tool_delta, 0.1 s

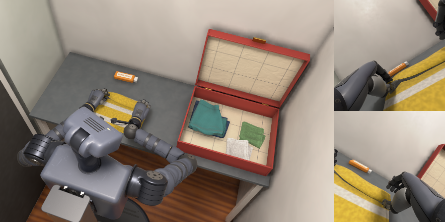R -49 1423 944, 9 80 59, 29 -59 76, 31, tips 15 24 124, 21 70 125, 4 70 125, -12 70 122, -27 72 109. L -236 1449 1035, 36 71 60, -26 69 -67, 0, tips 13 -41 123, 17 -56 126, 5 -55 126, -12 -47 122, -27 -49 109. Base. Camera 1484, 6 83 55, 100 -7 0

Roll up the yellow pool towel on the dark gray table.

R501509491516500501501t500500500i500500500m500500500r500500500l500500500 L500500501500500500500t506472486i503521492m500511494r500500499l500500500 B500500500
